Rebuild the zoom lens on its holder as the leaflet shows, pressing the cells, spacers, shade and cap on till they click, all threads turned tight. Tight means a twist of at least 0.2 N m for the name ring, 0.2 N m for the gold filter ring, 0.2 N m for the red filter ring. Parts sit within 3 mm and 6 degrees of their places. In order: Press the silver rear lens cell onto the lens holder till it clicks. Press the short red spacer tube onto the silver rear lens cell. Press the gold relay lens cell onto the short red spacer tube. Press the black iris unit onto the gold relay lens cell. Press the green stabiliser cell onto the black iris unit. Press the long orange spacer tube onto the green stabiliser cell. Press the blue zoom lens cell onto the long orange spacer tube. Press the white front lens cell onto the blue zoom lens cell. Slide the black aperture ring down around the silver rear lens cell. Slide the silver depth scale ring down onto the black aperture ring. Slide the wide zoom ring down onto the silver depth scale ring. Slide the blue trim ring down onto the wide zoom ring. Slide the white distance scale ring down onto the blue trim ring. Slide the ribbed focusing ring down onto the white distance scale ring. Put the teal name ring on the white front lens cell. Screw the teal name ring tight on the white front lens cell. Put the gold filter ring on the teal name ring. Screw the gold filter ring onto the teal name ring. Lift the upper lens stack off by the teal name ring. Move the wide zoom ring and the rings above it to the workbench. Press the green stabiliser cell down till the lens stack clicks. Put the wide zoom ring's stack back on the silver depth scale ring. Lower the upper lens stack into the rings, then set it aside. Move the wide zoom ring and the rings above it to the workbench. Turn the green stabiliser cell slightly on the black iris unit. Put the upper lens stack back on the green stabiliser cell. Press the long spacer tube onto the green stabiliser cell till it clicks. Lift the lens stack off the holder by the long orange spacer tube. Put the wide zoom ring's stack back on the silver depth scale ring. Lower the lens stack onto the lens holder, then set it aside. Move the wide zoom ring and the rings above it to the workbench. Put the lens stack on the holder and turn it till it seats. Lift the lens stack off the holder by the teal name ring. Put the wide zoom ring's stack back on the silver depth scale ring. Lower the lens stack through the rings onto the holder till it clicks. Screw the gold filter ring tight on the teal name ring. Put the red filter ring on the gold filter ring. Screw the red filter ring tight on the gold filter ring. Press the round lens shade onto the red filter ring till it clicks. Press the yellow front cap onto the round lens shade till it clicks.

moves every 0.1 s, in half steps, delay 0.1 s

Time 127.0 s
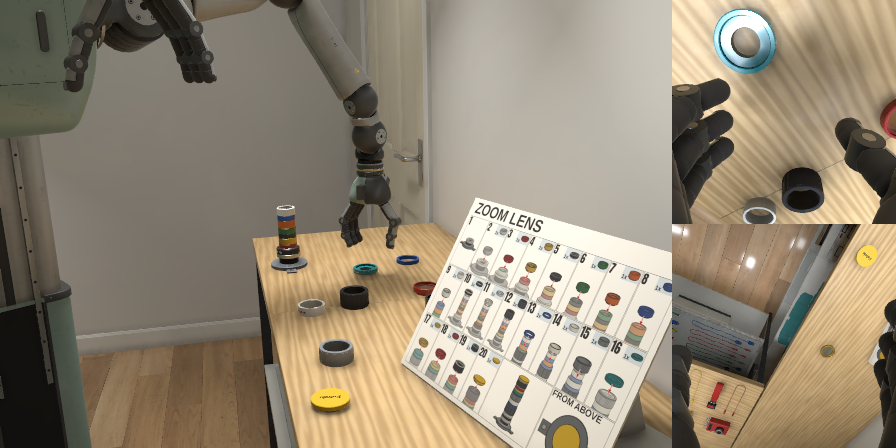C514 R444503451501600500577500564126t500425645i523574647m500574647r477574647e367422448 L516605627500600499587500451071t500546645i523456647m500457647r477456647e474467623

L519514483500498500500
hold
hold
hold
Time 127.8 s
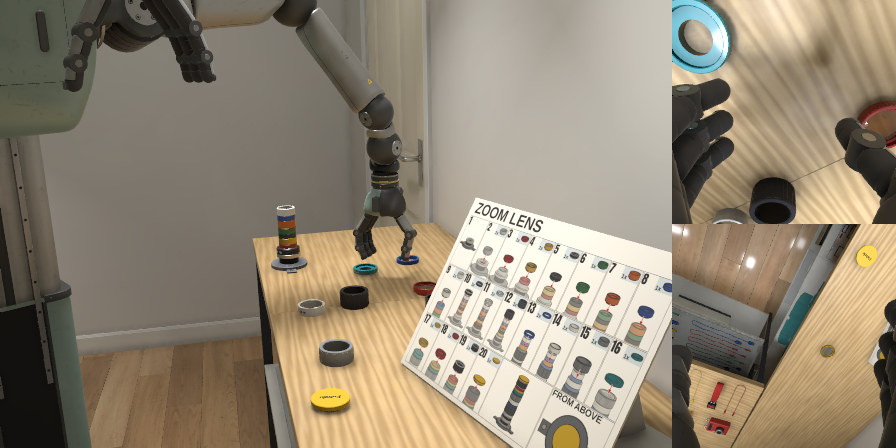C514 R444502451501600500577500564126t500425645i523574647m500574647r477574647e367422448 L521610623500600500588500452071t500546645i523456647m500457647r477456647e476474622

L498496500
hold
hold
hold
B501503500
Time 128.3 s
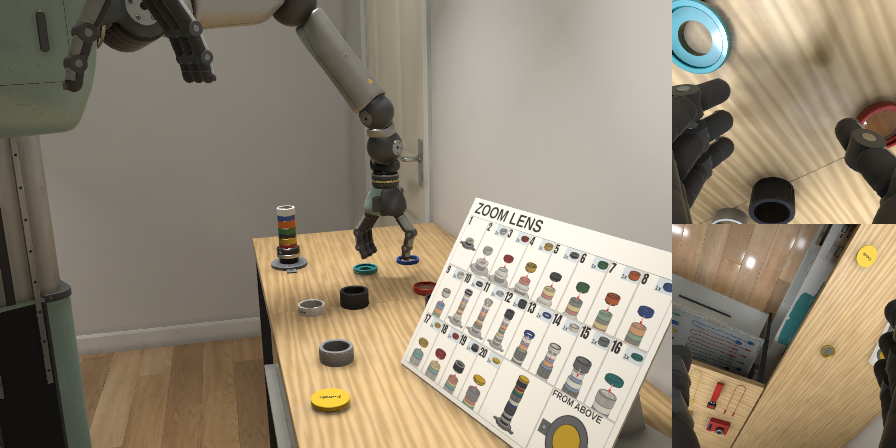C514 R444502451501600500577500564126t500425645i523574647m500574647r477574647e367422448 L522609623500600500588500452071t500546645i523456647m500457647r477456647e476474622

B502511500
B503523500
B505535500
L505506505500500500500 B507543500
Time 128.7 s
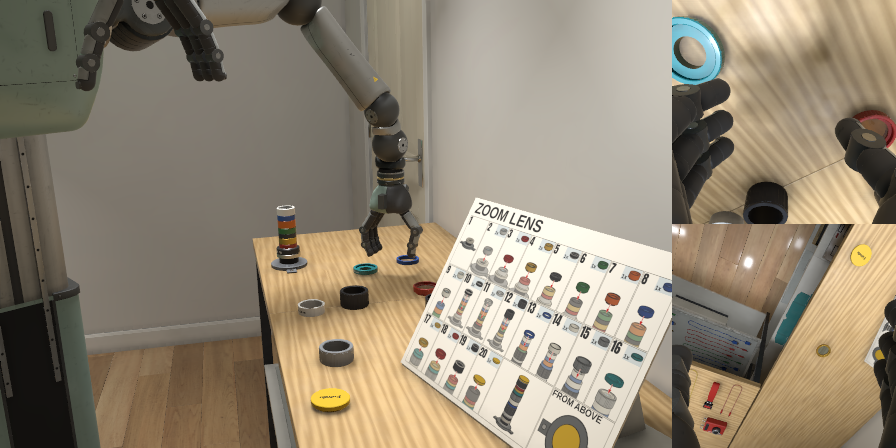C514 R447502452501600500577499564126t500425645i523574647m500574647r477574647e371422451 L525608625500600500588500452071t500546645i523456647m500457647r477456647e480475625

L505506505 B507546500
B507544500
B506539500
B505532500
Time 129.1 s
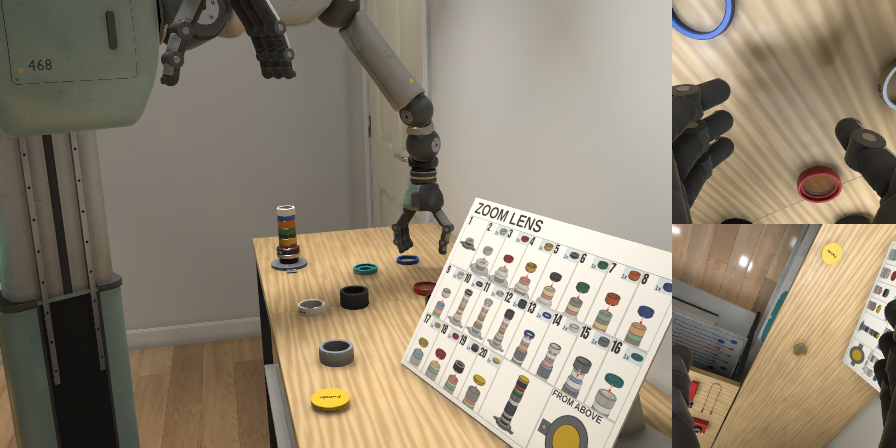C514 R469503466500600500577500564126t500425645i523574647m500574647r477574647e388422461 L546611638499600500588500452071t500546645i523456647m500457647r477456647e497475635

B503520499
hold
hold
hold
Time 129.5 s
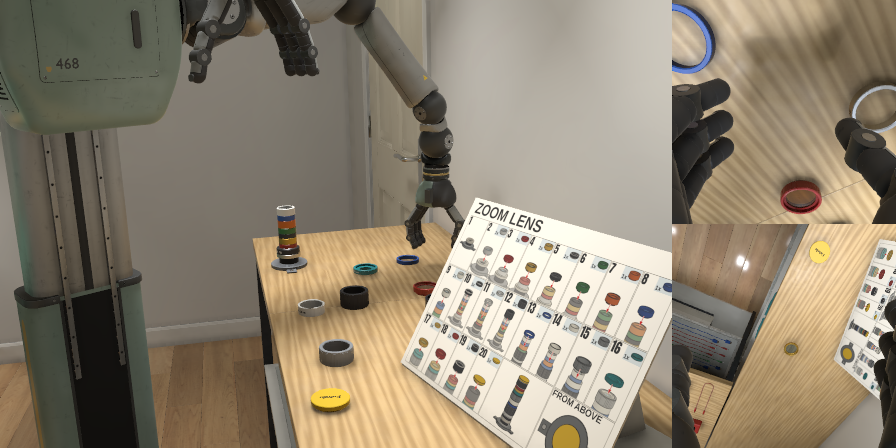C514 R473503468500600500577500564126t500425645i523574647m500574647r477574647e395422465 L551610641500600500588500452071t500546645i523456647m500457647r477456647e505474640

hold
hold
hold
hold
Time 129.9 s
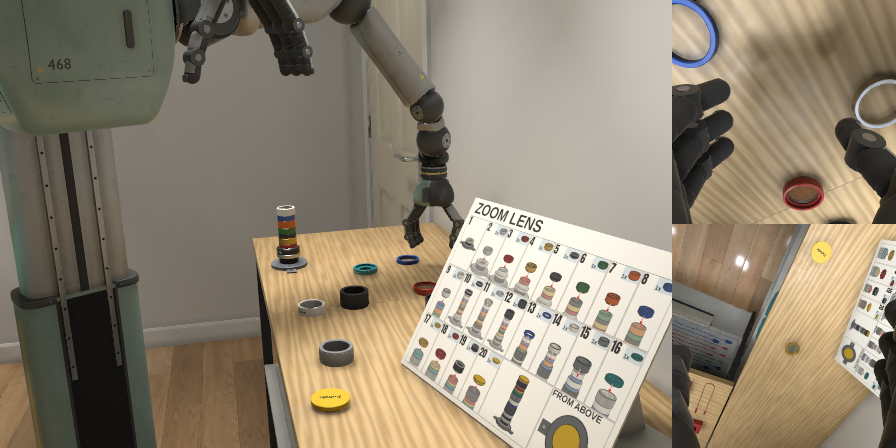C514 R473502468501600500577500564126t500425645i523574647m500574647r477574647e396422466 L551609640500600500588500452071t500546645i523456647m500457647r477456647e505474640

hold
hold
L524494480
L556498460
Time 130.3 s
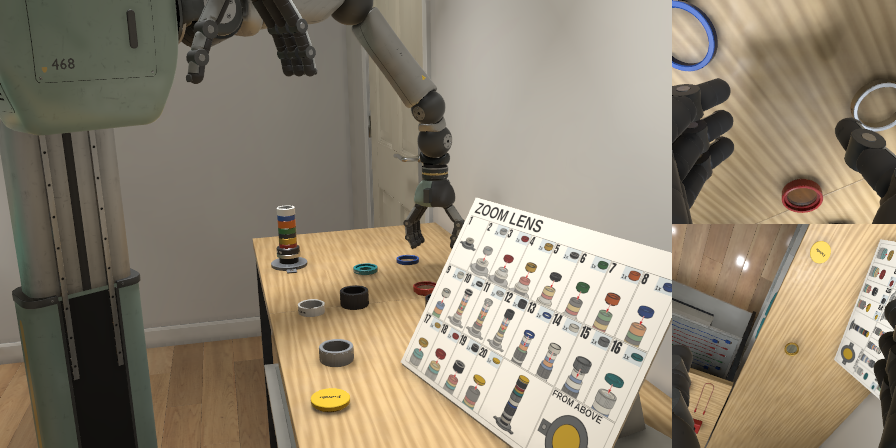C514 R473502468501600500577500564126t500425645i523574647m500574647r477574647e396422466 L551609640500600500588500452071t500546645i523456647m500457647r477456647e505474640

R500500502 L578500447
L582504446
L558518458
L525528478501500498500
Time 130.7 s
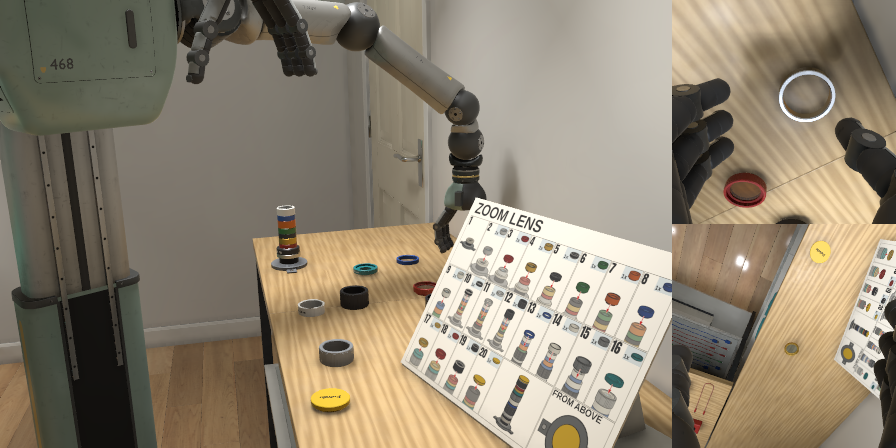C514 R473503468501600500577500564126t500425645i523574647m500574647r477574647e396422466 L566610630500600500588500452071t500546645i523456647m500457647r477456647e508488635

L506518490
L498502499
hold
hold
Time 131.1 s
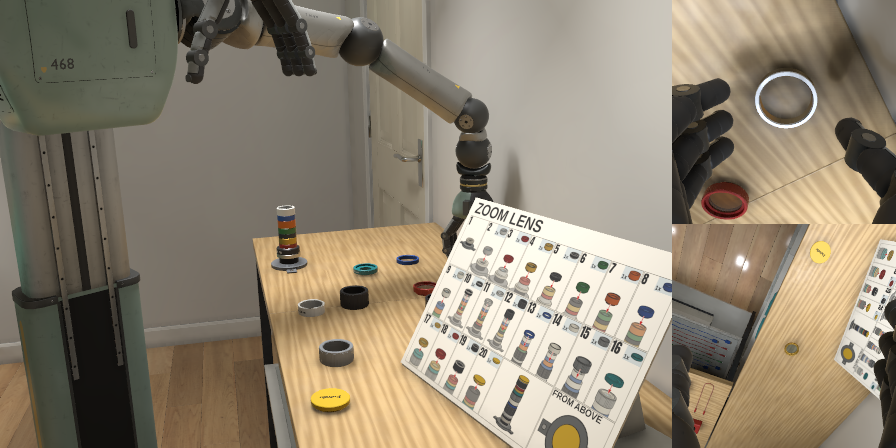C514 R473502468501600500577500564126t500425645i523574647m500574647r477574647e395422466 L570614627500600500588500452071t500546645i523456647m500457647r477456647e509496632

L502528500500500502500t500499500i500502500m500501500r500501500
L506552499501500506500t500498500i500501500
L503546495t500494500i500503500m500502500r500503500
L499522496t500498500
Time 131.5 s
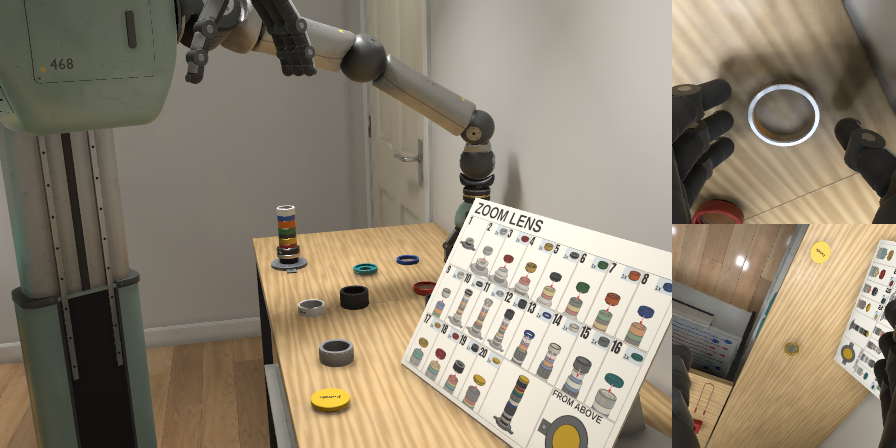C514 R473503468501600500577500564126t500425645i523574647m500574647r477574647e396422466 L571622627497600500588503452070t500545645i523457647m500457647r477457647e510504626

L494508501t500500499i500501500m500500499r500500499
Lt500497500i500503500m500503500r500503500
Lt500492500i500505500m500505500r500504500
Lt500488499i500507500m500507500r500506500
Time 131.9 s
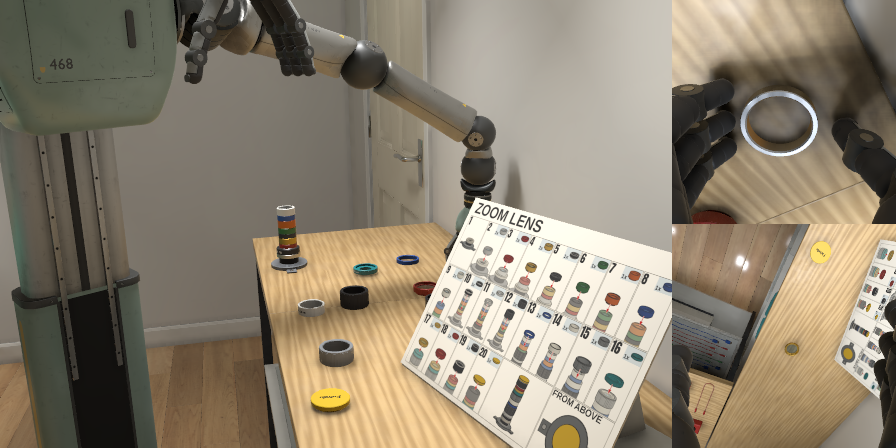C514 R473503468501600500577500564126t500425645i523574647m500574647r477574647e396422466 L571623627498600500588502452067t500543645i523459647m500458647r477458646e511508623

Lt500487498m500506499r500506499
Lt500488498i500506499m500506499r500506499
Lt500489498i500507499m500506499r500507499
Lt500491499i500507499m500507499r500506500
